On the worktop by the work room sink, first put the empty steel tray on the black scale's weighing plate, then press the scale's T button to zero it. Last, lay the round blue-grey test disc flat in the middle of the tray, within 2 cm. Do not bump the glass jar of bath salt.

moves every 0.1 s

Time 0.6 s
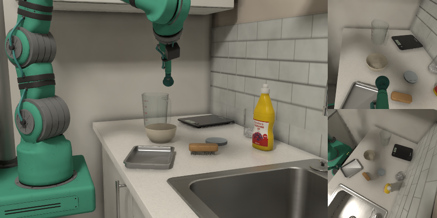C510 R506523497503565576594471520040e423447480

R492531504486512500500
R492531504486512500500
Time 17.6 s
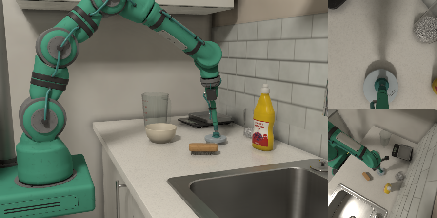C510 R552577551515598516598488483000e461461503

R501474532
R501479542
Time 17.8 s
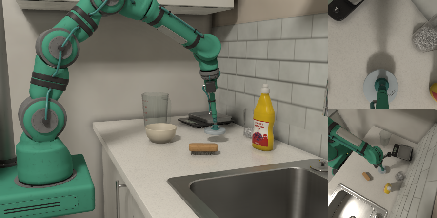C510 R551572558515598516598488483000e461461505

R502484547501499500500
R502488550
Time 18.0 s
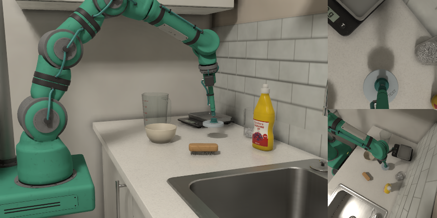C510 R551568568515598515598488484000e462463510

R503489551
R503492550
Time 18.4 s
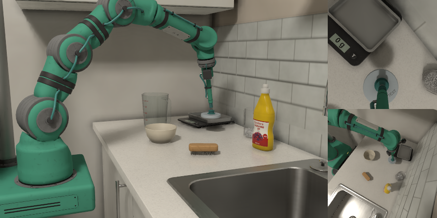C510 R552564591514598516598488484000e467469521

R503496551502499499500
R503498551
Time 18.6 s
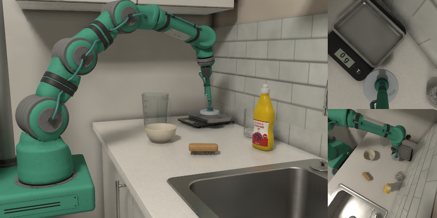C510 R552563602514598516598488484000e469474528

R503497550
R503498546
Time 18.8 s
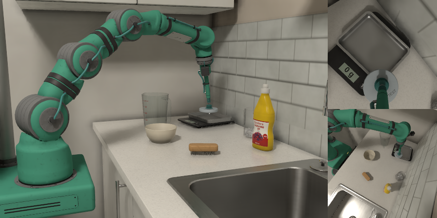C510 R552563613514598516598488485000e472481535

R504498541
R504499534
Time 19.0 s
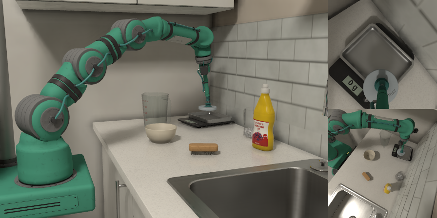C510 R553562622514598516598488484000e475488541

R503499525
R502499515
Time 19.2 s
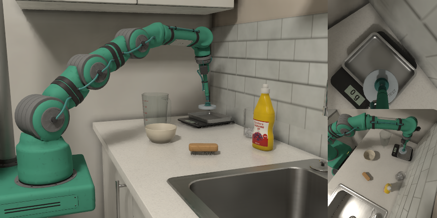C510 R553562627514598516598488484000e476494546

hold
hold
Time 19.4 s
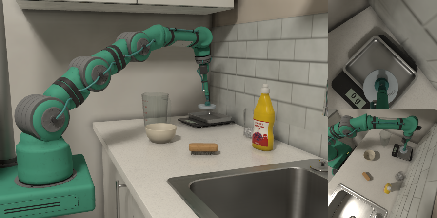C510 R553562629515597517598488485000e477496547

hold
hold
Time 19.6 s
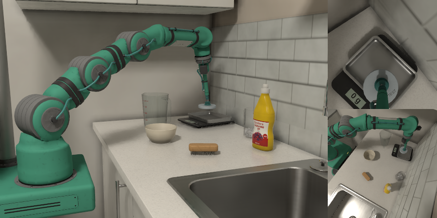C510 R553562629515597517598488484000e477496546

R502500500
R503500501
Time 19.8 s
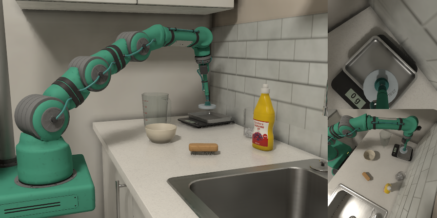C510 R553562629515597517598488484000e477496546

R503500501
hold
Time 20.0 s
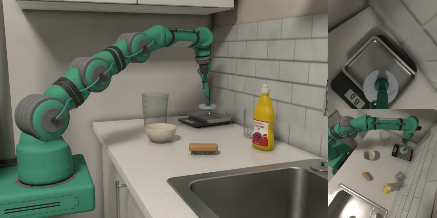C510 R554562629515597517598488484000e477497547

hold
R505507509501499498500
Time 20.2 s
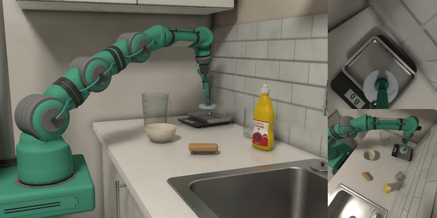C510 R554562630515597517598488485000e477497547

R509515517502499498500
R509526518501500499500
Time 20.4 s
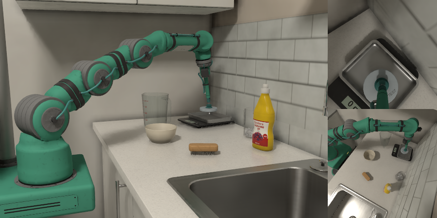C510 R556567634516597518598487485000e479502549

R507528513500500500500
R504524507
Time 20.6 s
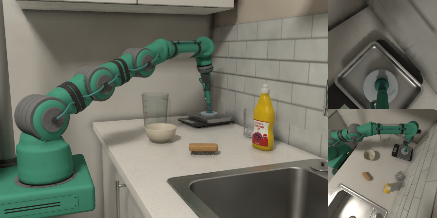C510 R557574636515597517598487485000e481510552

R502514503500500500530
R501504501
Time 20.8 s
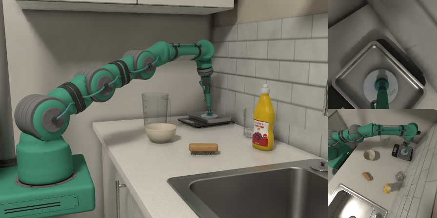C510 R557576636515597517598487485000e481512553

R501502501
hold
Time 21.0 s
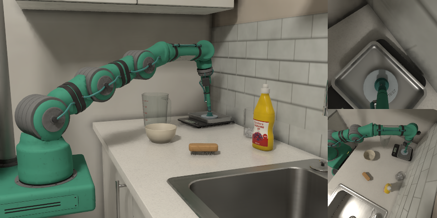C510 R557576636515597517598487485040e481512553

hold
hold
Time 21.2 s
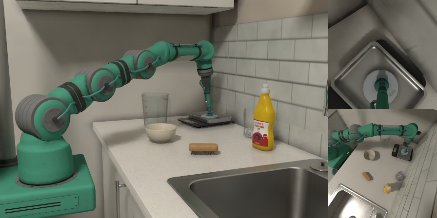C510 R557576637515597517598487485040e481511553

hold
hold
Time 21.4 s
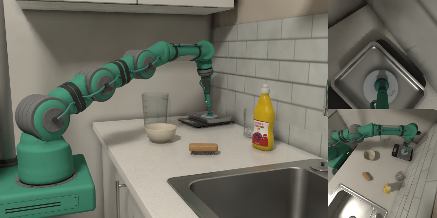C510 R557576637515597517598487485040e481511553

R499492498502500499500
R497484497504500497500
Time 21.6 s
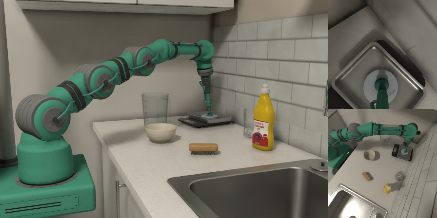C510 R557576637516597518598487485040e480508552

R496478495505500495500e484452483
R494478493505500495500
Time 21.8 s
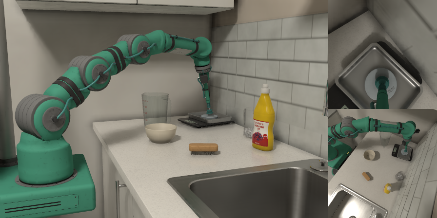C510 R556570635520595522597483484040e477498548

R494478492505500495500
R493479492505500495500
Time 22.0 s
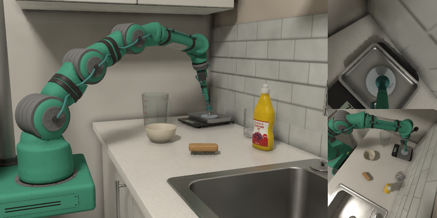C510 R555566634524594526597480484040e473489544

R492480491506500494500
R490482489507500493500
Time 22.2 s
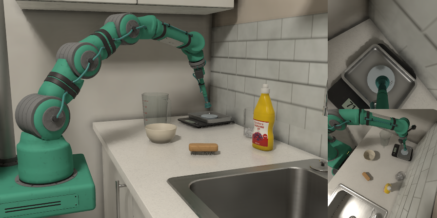C510 R553562632528591531596476483040e468481539

R489482487507500493500
R488481486508500493500
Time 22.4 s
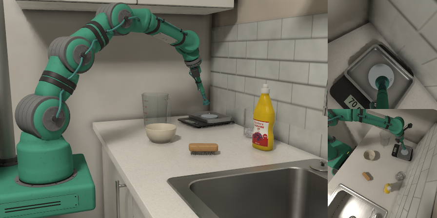C510 R551559630532588535595473481040e463474533

R487481485509500493500
R486480484509500492500
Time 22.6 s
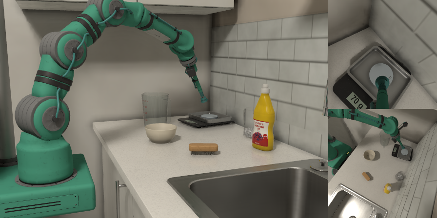C510 R548555626538582542592468479040e457468527

R486479484509500491500
R486479485509500491500
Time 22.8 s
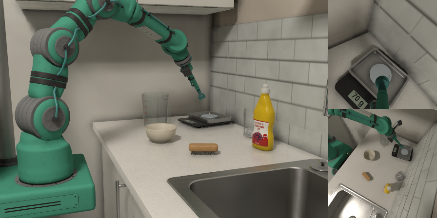C510 R545550623544576548590463476040e451462520

R489484488507500494500
R493489491504500496500
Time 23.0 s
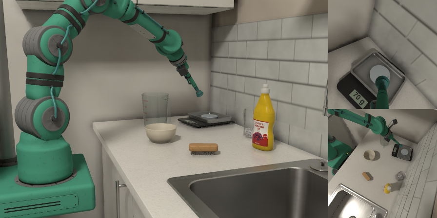C510 R542547620547572552588461474040e446459515

R497495495502500498500
hold
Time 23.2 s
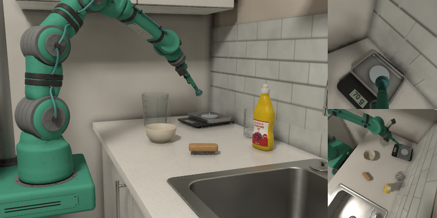C510 R542546620548570553588460474040e445458513

hold
hold
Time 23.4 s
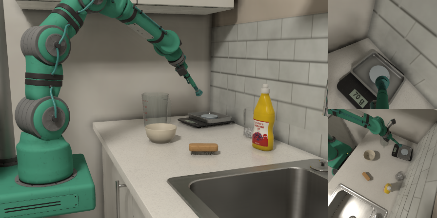C510 R542547620548571553588460474040e445458513

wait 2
R499498499
hold
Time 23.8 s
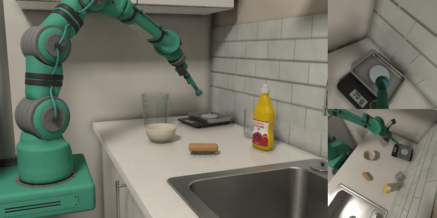C510 R542547620547571552588460474040e445458513

R499498499
hold
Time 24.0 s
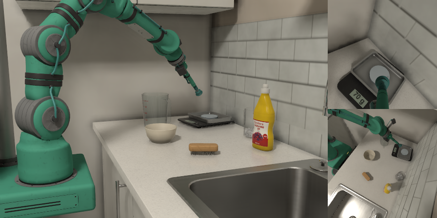C510 R542546620547571553588460474040e445458513

hold
hold
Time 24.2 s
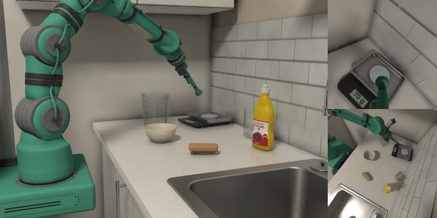C510 R542546620547571553588460474040e445458513

hold
hold
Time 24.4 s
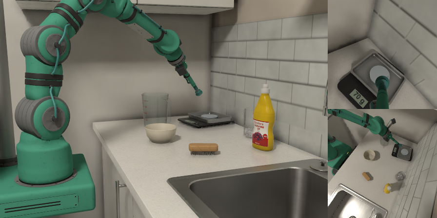C510 R542546620547571552588460474040e445458513

hold
hold
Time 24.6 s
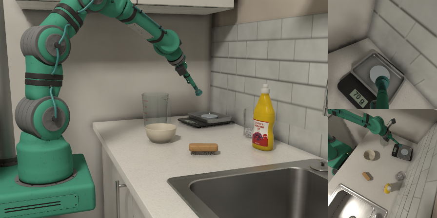C510 R542546620547571552588460474040e445458513

done
